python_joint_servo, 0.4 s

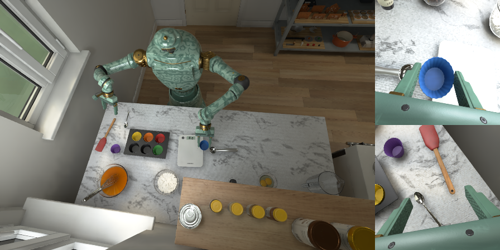R joints 84 71 -42 121 -158 132 12, 517 -392 1013, 47 -17 -86, -36 -93 -1, 91. L joints 124 48 -108 98 -133 70 42, 684 263 963, 66 1 -75, 3 -100 1, 56. Torso joints 200. Base. Camera 1008 290 2055, -38 -12 -92, -12 99 -8
right.servo_j([1.473, 1.236, -0.731, 2.112, -2.756, 2.303, 0.209])
right.gripper.move(0.091)
left.servo_j([2.156, 0.836, -1.883, 1.715, -2.315, 1.227, 0.729])
left.gripper.move(0.056)
torso.move(0.200)
base.move(0.000, 0.000, 0.000)

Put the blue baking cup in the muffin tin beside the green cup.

right.servo_j([1.474, 1.237, -0.730, 2.112, -2.755, 2.303, 0.208])
left.servo_j([2.122, 0.627, -1.842, 1.640, -2.257, 1.176, 0.711])
left.gripper.move(0.054)
